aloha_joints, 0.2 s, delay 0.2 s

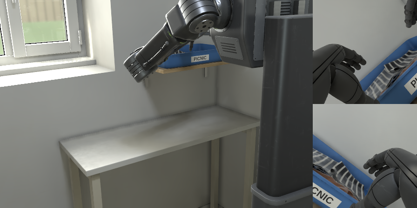R joints 20 26 -8 126 19 -65 19, 569 -198 1255, 58 15 -80, 80 9 60, 73, tips 13 -4 105, 18 83 106, 3 82 106, -10 82 102, -23 83 88. L joints 50 21 -63 118 -8 -73 62, 550 -38 1255, 62 -22 -75, -73 18 -66, 74, tips 12 4 105, 18 -83 106, 3 -82 105, -11 -83 102, -23 -82 89. Torso joints 936. Base. Camera -768 735 1420, 87 -40 -29, -42 -90 -3
[0.874, 0.366, -1.092, 2.068, -0.140, -1.267, 1.085, 0.91, 0.012, 0.004, 0.105, 0.018, -0.083, 0.106, 0.003, -0.082, 0.105, -0.011, -0.083, 0.102, -0.023, -0.082, 0.089, 0.346, 0.453, -0.143, 2.194, 0.329, -1.129, 0.339, 0.91, 0.013, -0.004, 0.105, 0.018, 0.083, 0.106, 0.003, 0.082, 0.106, -0.010, 0.082, 0.102, -0.023, 0.083, 0.088, 0.936, 0.000, 0.000, 0.000]

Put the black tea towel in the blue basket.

[0.750, 0.413, -1.136, 2.218, -0.392, -1.306, 1.141, 0.99, 0.012, 0.010, 0.104, 0.018, -0.089, 0.104, 0.004, -0.088, 0.105, -0.010, -0.089, 0.102, -0.023, -0.087, 0.086, 0.190, 0.451, -0.099, 2.346, 0.247, -1.083, 0.367, 1.00, 0.012, -0.010, 0.103, 0.018, 0.088, 0.105, 0.003, 0.088, 0.105, -0.010, 0.088, 0.102, -0.023, 0.087, 0.086, 0.936, 0.000, 0.000, 0.000]
